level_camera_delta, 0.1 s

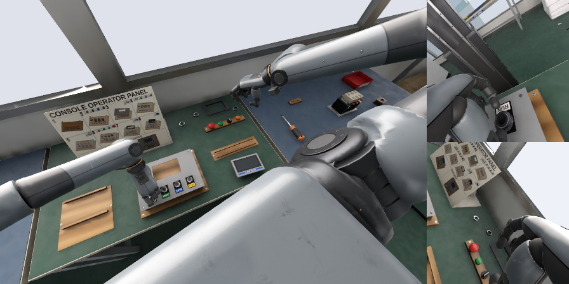R 124 434 464, 0 100 1, -83 0 56, 23, tips 17 19 107, 26 74 109, 6 44 75, -13 40 66. L -254 649 165, 1 100 -2, -59 3 81, 19, tips 18 -21 108, 26 -70 109, 6 -44 75, -13 -40 67. Base. Head -33 57. Camera 715, 0 84 54, 100 0 0

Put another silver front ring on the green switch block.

R477524519500506500501t501499500i500501500m500500499r500500500 L490482496500485500501t501500500i500500500m500500500r500500500 B500500500 E500500
